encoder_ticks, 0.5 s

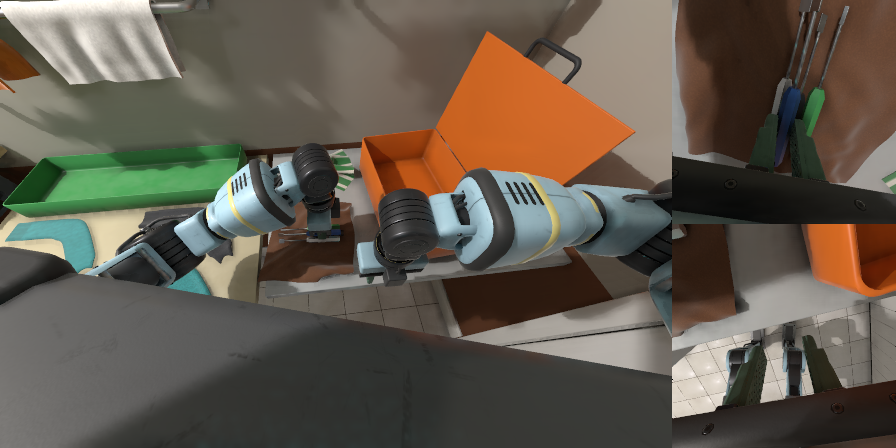R joints 106 24 -97 122 76 -86 85, 354 -57 851, 1 -1 -100, 25 -97 1, 39. L joints 71 20 -55 103 51 -110 165, 462 94 819, 0 -1 -100, 98 22 0, 15. Torso joints 415. Base. Head 9 57. Camera 178 11 1308, 53 9 -84, 16 -99 0
3252,2323,945,3439,2910,1065,3012,39,2861,2278,1424,3219,2626,791,3922,15,415,0,0,2048,2154,2699

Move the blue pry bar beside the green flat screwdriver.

3252,2323,945,3439,2910,1065,3012,39,2858,2276,1420,3209,2623,796,3918,0,415,0,0,2048,2153,2699
